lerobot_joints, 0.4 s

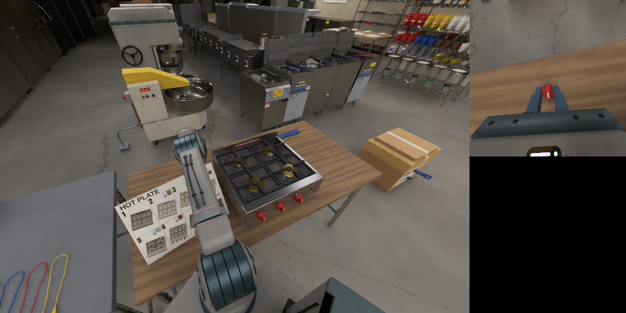R joints 31 74 -10 51 18 31 -10, 704 -444 97, 36 -24 -90, -56 -83 -1, 23. Torso joints 603. Base. Head -53 43. Camera -26 83 860, 44 -59 -68, -80 -60 0
{"j1.pos": 30.7, "j2.pos": 73.8, "j3.pos": -10.0, "j4.pos": 51.0, "j5.pos": 17.6, "j6.pos": 30.5, "j7.pos": -10.0, "grip.pos": 21, "t1.pos": 603.0, "forward.pos": 0.0, "left.pos": 0.0, "turn_left.pos": 0.0, "pan.pos": -53.2, "tilt.pos": 42.7}

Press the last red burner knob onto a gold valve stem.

{"j1.pos": 30.6, "j2.pos": 76.3, "j3.pos": -9.3, "j4.pos": 52.7, "j5.pos": 18.0, "j6.pos": 26.1, "j7.pos": -10.2, "grip.pos": 21, "t1.pos": 603.0, "forward.pos": -0.2, "left.pos": 0.0, "turn_left.pos": 0.0, "pan.pos": -53.1, "tilt.pos": 42.7}
